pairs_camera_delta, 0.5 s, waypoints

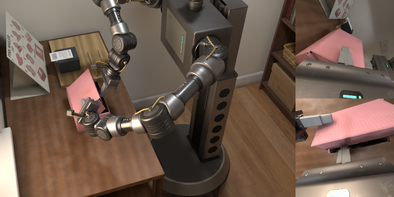R -208 -22 1741, -41 75 52, -33 -65 68, 0. L -287 14 1697, -33 -44 83, 53 -82 -23, 0. Base. Camera 2096, 2 -73 -69

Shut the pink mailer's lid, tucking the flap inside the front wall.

R: position x=+2 y=+9 z=+7 rotation rx=-0.1 ry=-0.1 rz=+0.3 | L: position x=+6 y=+5 z=+5 rotation rx=-0.2 ry=+0.3 rz=-0.2 | base forward=+0 left=+0 turn_left=+0.0
